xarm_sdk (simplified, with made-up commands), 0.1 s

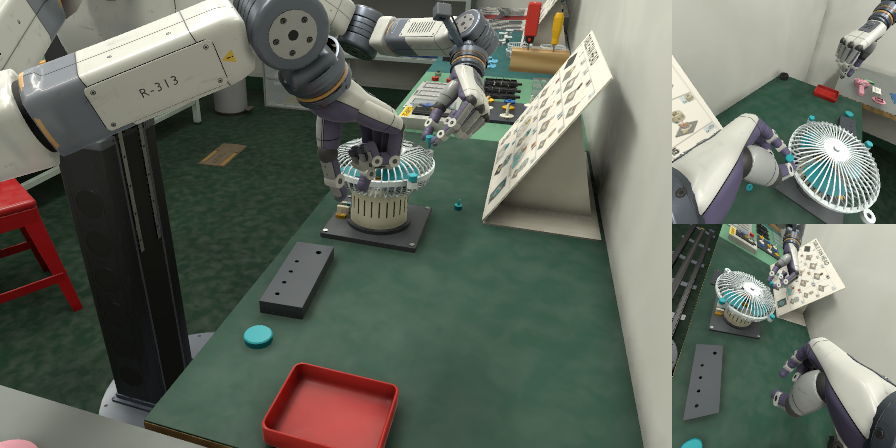R 459 -259 191, 0 0 -100, 50 87 0, 10, tips 15 29 124, 15 64 125, 7 43 74, -10 40 66, -21 39 60. L 501 69 146, -50 -48 -72, -71 70 3, 3, tips 15 -34 125, 16 -59 126, 7 -44 68, -10 -42 60, -21 -40 54. Base. Camera 628 -820 459, -28 83 -48, 95 32 0
right.set_servo_cartesian([459.1, -258.5, 191.3, -179.8, 0.0, 150.0])
right.set_gripper_position(89)
right.move_thumb(14.8, 28.9, 123.9)
right.move_index(15.3, 64.3, 125.2)
right.move_middle(6.6, 43.5, 74.2)
right.move_ring(-10.0, 40.2, 65.8)
right.move_little(-21.2, 38.9, 59.7)
left.set_servo_cartesian([501.5, 69.0, 146.2, 177.8, -43.8, -133.2])
left.set_gripper_position(22)
left.move_thumb(15.1, -33.9, 125.0)
left.move_index(15.6, -58.6, 125.8)
left.move_middle(6.6, -44.2, 67.6)
left.move_ring(-10.2, -41.6, 59.9)
left.move_little(-21.2, -40.4, 54.4)
base.move(0.0, 0.0, 0.0)

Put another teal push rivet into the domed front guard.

right.set_servo_cartesian([458.8, -258.2, 191.6, -179.8, 0.0, 150.0])
right.set_gripper_position(93)
right.move_thumb(14.7, 28.9, 123.8)
right.move_index(15.1, 64.2, 125.1)
right.move_middle(6.5, 43.5, 74.4)
right.move_ring(-10.1, 40.8, 65.0)
right.move_little(-20.9, 39.0, 59.2)
left.set_servo_cartesian([501.5, 69.0, 142.2, 177.8, -43.8, -133.2])
left.set_gripper_position(0)
left.move_thumb(16.1, -40.9, 123.0)
left.move_index(16.1, -53.3, 124.3)
left.move_middle(6.6, -44.3, 67.0)
left.move_ring(-10.3, -41.7, 59.9)
left.move_little(-20.8, -40.3, 54.1)
